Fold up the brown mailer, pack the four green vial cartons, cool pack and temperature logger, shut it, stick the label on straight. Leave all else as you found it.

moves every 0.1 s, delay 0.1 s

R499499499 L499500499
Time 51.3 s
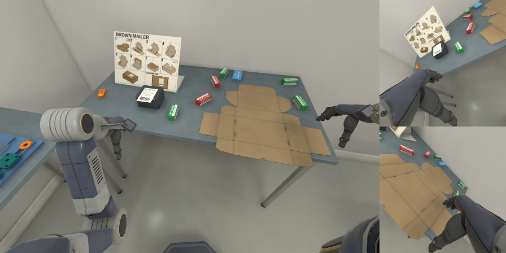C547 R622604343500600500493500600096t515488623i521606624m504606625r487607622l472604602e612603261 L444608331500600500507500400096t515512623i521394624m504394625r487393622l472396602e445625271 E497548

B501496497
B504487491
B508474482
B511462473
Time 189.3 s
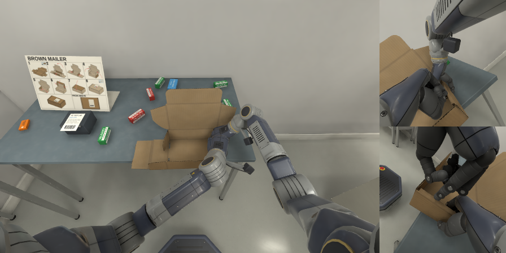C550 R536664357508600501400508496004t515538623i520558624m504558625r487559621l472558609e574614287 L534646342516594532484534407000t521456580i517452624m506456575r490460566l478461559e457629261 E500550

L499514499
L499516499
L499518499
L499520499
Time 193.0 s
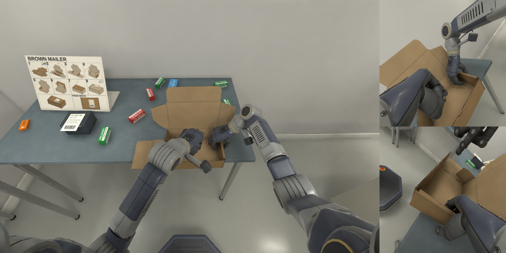C550 R536664356508600500400508497028t515525625i520568626m504568626r487569622l473571609e574614287 L503633336516596521453526416000t521456580i517453624m506456575r490460566l478461559e448632247 E500550

L449497501498514504500
L449498503498514504500
L450499505497514504500
L454499505497513504500
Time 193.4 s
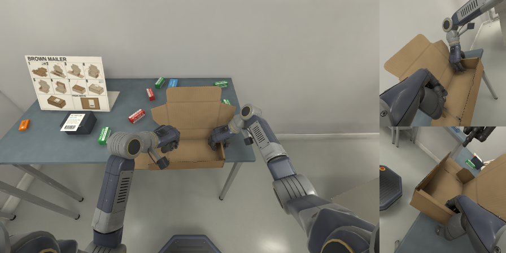C550 R536664356508600500400508497028t515525625i520568626m504568626r487569622l473571609e574614287 L481632336514598515435521427000t521456580i517453624m506456575r490460566l478461559e446631250 E500550

L471499503499508502500
hold
L500500498
hold
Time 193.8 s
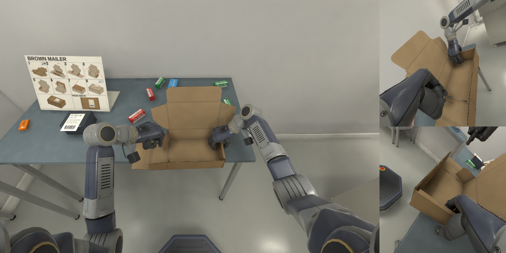C550 R536664356508600500400508497028t515525625i520568626m504568626r487569622l473571609e575614286 L471632337514598512428518433000t521456580i517453624m506456575r490460566l478461559e445631253 E500550

hold
hold
Lt500500502i500497501
Lt499502518i499482504m499499511r500501505l500501501
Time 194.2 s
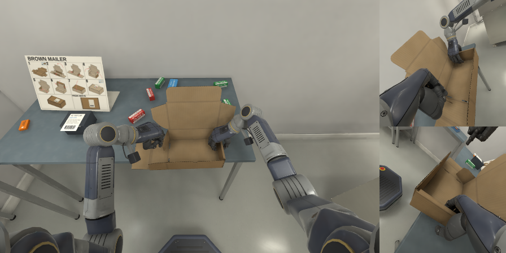C550 R536664356508600500400508497028t515525625i520568626m504568626r487569622l473571609e574614287 L471632337513598512428518433000t521456581i517452625m506456575r490460566l478461559e444631254 E500550

Lt497519538i500463504m498491531r499500524l500503515
Lt495542540i502454500m498463546r498474550l498490539
Lt495552523i504460496m498441536r498446549l494457546
Lt497536506i504475495m500449517r498437527l494436525
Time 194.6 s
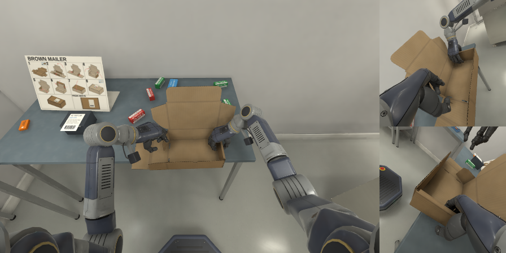C550 R536664356508600500400508497028t515525625i520568626m504568626r487569622l473571609e574614287 L471632337513598512428518433046t517484624i518412628m504434618r489449608l477459590e444631254 E500550

Lt499517498m501474502l495449503
Lt500506498m500491499r500482498l500478495
Ll501494497
R499491499 Ll500496498
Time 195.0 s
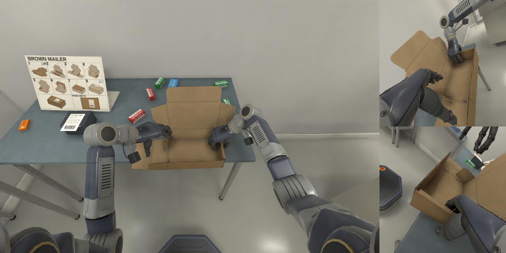C550 R536664356508600500400508497028t515525625i520568626m504568626r487569622l473571609e574614287 L471632337513598512428518433096t515511623i521398625m504395625r487395622l472400605e444631254 E500550

R498478499 Ll500496498
R498463498
R499452497
R492453493500501501500t500493500i501507500m500508500r500507500l500507500
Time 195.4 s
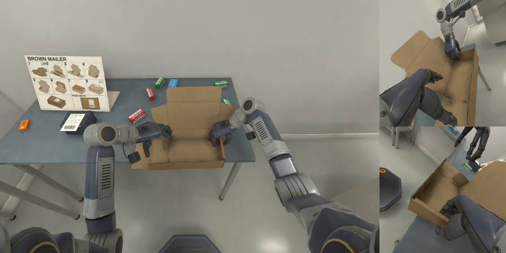C550 R535653356508600500400508497028t515525625i520568626m504568626r487569622l473571609e575614287 L471632337513598512428518433096t515512623i521398625m504394625r488394622l472396602e444631253 E500550

R478464487500503502500t500485500i501515500m500515500r501512500l500516500
R466482486500505502500t500478500i500522500m500518500r501518500l500518499 L493502508500504500500t500486501i500506500m500509500r500508499l500506503
R460502493500505503500m500516500r500515500l500512499 L481507522500511499500t500482501i500510500m500513500r500511499l500509505
R466521499500505503500r500511499 L473511533501515498500t500484501i500511500m500513500r500511500
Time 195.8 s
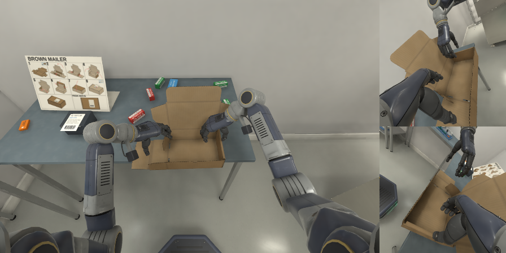C550 R522641352505600501400505503069t514505625i521590626m504587626r488587622l472590609e572615288 L467633342514598511423518439082t515500624i521404626m504402625r488402621l472401605e442629259 E500550

R481538500500505503500l500503499 L471513537501517498500t500486500i500510499m500513500r500512500l500506503
R492546499500505503500r500502500l500503499 L477519531501517498500t500488500i500511500m500512500r500513500l500508503
R497547498501505503500e497511485 L486529523502517498500t500495500i500512500m500512500r500512500l500510502
R499539498501504503500 L495538514502517498500t500496500i500505500m500505500r500505500l500511501
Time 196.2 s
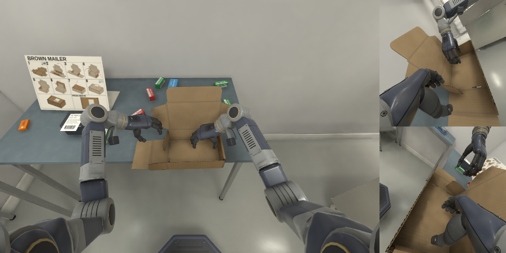C550 R517657351501600500400501509075t515502625i521592626m504591626r488592622l473593608e570618283 L458640354520598508412521458055t515486624i521416625m504416625r488415621l472410609e437624270 E500550

R501526498 L502543508502517498500i500505500m500505500r500505500l500504500
R501516499 L511535501501513499500i500501500m501500500l500504500
R501512499m500501500 L521516494t500491499i500505500m500502500r500503500
R502514498t500503500i500499500m500501500 L526503492501501500500t500499500i500502500
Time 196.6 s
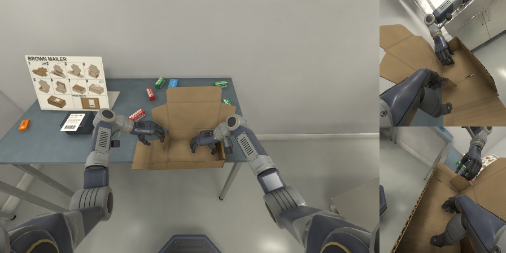C550 R516666352499600501401499512076t515500625i521592626m504590625r488592622l472594608e569621280 L460656357524597505405524478047t515484624i521422625m504421625r488421622l472419609e434620278 E500550

Rt500509500i500497500m500499500 L524500496t500492499i500506499m500504500
R502514498499500500500t500512500i500495500 L521500501t500504500i500499500m500501500
Rt500510501 L520500506
Rt500509501i500496500m499500501 L517501506t500505501
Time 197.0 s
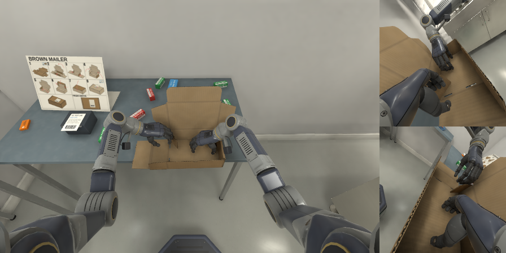C549 R516666353499600501401499512077t516500624i521592625m505590624r488592622l472594607e569621281 L471656357524597506405524478043t515481624i521424625m504423625r488423622l473422610e438622277 E500550

R502513498t500508501 L511500505
Rt500507501i500498501 L502496501
Rt500506501 L491490496l499498499
Rt499505501m499501501 L483487491l499498499
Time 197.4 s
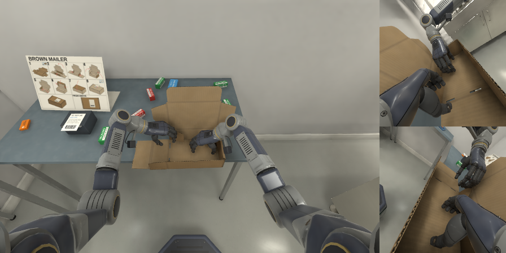C549 R516666353499600501401499512077t516500624i521592625m505590624r488592622l472594607e569620281 L473655358524597506405524478045t515483625i521423625m504423625r488422622l473421609e439622278 E500550

Ri500499500 L481485490
Ri500498500 L483479487499500500500
Rt499506501 L487469482l500501501
Rt499507500i500498500 L493472477499495501500
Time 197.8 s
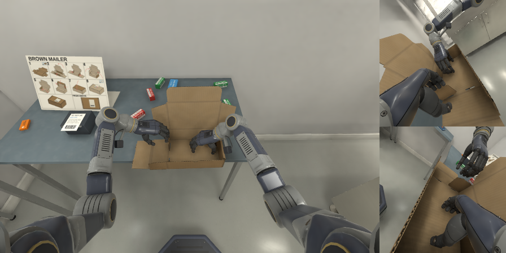C549 R516666353499600501401499512076t516500624i521592626m505590625r488592622l472594608e569620281 L465646352524597506406525478045t515484625i521423625m504423625r488422622l472419609e437623275 E500550

L500485474499485501500
L504495472498478502500
Rt499506501 L505498471498476502500
Rt499505501 L505499472498476502500
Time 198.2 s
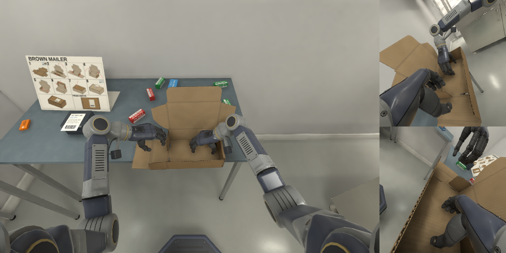C549 R516666353499600501401499512077t516500624i521592625m505591624r488592622l472594607e569620281 L465640340520598510413522456045t515484625i521423625m504423625r488422622l473420610e441628263 E500550

Rt499504501i500498500 L506502472498477502500
L505509479499477502500
Ri500499500 L503519491499476502500
Rt499504500 L503527497499482501500
